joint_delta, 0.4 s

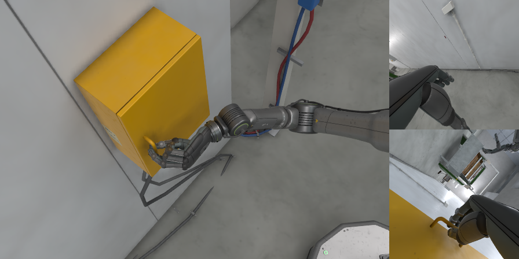R joints 31 36 106 -128 37 83, 806 -343 1194, 98 -18 9, 18 98 0, 0, tips 18 46 148, 29 62 150, 7 62 149, -12 48 78, -25 46 71. L joints 44 57 97 54 -100 18, 689 496 1150, 0 0 -100, -100 0 0, 114, tips 18 13 147, 25 -124 148, 5 -124 149, -15 -125 145, -33 -123 122. Torso joints 748. Camera 631 138 2282, 5 -44 -90, -99 7 -9

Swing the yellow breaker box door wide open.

R491508520543506480500t505536483i494479490m499484490r500500494l501501496 L499501501501500501500
